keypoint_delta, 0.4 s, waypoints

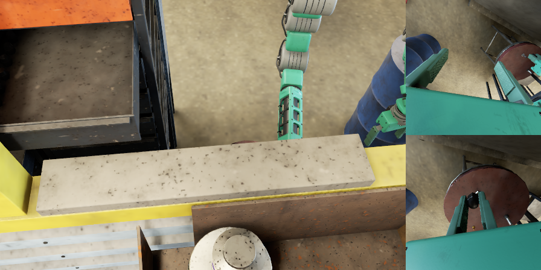R 270 1299 572, -1 100 -4, -85 -3 -53, 23. L 599 1070 654, 0 100 0, -97 0 -26, 104. Base. Camera 2043, 0 85 53, 100 1 0

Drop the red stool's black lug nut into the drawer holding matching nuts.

R436367481479502487483496500 L500500500500500500500500499
